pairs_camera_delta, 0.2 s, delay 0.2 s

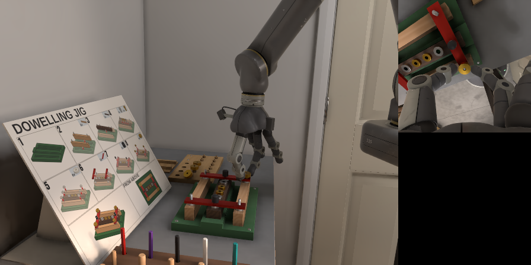R 126 100 897, -5 97 23, 66 -14 74, 28, tips 0 -27 175, 30 125 157, 0 24 177, -30 123 158. Base. Camera 1243, 2 -97 -23

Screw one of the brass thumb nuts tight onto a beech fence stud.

position x=+0 y=+0 z=+1 rotation rx=+1.6 ry=-29.1 rz=-6.8 grip=+3 thumb thumb_x=+0 thumb_y=-1 thumb_z=+1 index index_x=+0 index_y=-1 index_z=+1 middle middle_x=+0 middle_y=+3 middle_z=+1 ring ring_x=+0 ring_y=+2 ring_z=-1 | base forward=+0 left=+0 turn_left=+0.0
